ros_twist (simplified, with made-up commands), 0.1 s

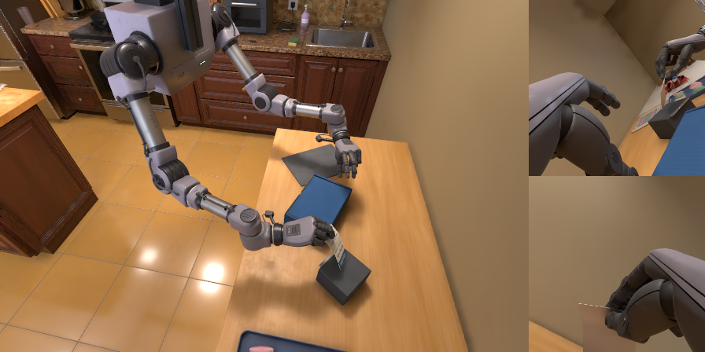R 705 -243 177, 75 42 -51, 50 15 85, 0, tips 15 40 123, 21 51 125, 5 52 124, -12 43 56, -28 40 51. L 681 35 165, 37 -60 -71, -37 60 -71, 91, tips 15 7 125, 25 -100 125, 5 -100 125, -11 -40 66, -27 -38 59. Base. Camera 739 -720 858, -32 63 -71, 89 46 0

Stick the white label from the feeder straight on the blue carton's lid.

right_twist: {linear: {x: -0.096, y: 0.182, z: 0.027}, angular: {x: 0.32, y: -0.02, z: 0.15}}
right_gripper: {position: 0.000}
right_thumb: {thumb_x: 0.000, thumb_y: 0.000, thumb_z: 0.000}
right_index: {index_x: 0.000, index_y: 0.000, index_z: 0.000}
right_middle: {middle_x: 0.000, middle_y: 0.000, middle_z: 0.000}
right_ring: {ring_x: 0.000, ring_y: 0.000, ring_z: 0.000}
right_little: {little_x: 0.000, little_y: 0.000, little_z: 0.000}
left_twist: {linear: {x: 0.000, y: 0.000, z: 0.000}, angular: {x: 0.00, y: 0.00, z: 0.00}}
left_gripper: {position: 0.091}
left_thumb: {thumb_x: 0.000, thumb_y: 0.000, thumb_z: 0.000}
left_index: {index_x: 0.000, index_y: 0.000, index_z: 0.000}
left_middle: {middle_x: 0.000, middle_y: 0.000, middle_z: 0.000}
left_ring: {ring_x: 0.000, ring_y: 0.000, ring_z: 0.000}
left_little: {little_x: 0.000, little_y: 0.000, little_z: 0.000}
cmd_vel: {linear: {x: 0.000, y: 0.000}, angular: {z: 0.00}}
